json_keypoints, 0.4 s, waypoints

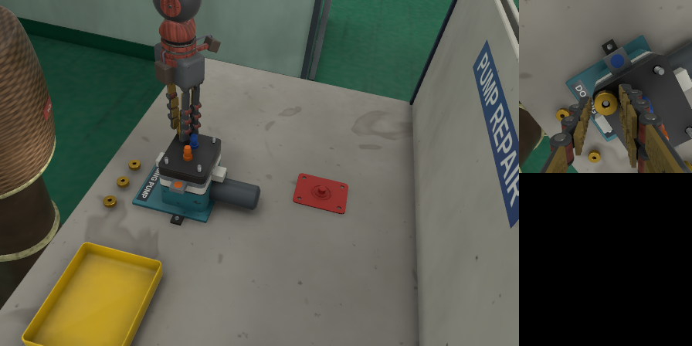R 510 -130 151, 0 1 -100, 64 -77 -1, 32. Camera 525 -852 737, 16 69 -71, 99 -13 10
{"arm": {"points": [510.9, -130.5, 271.1, 493.7, -109.7, 151.2, 527.1, -150.0, 150.9]}}

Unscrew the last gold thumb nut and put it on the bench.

{"arm": {"points": [510.4, -129.4, 271.6, 510.5, -109.4, 151.7, 509.6, -148.8, 151.6]}}
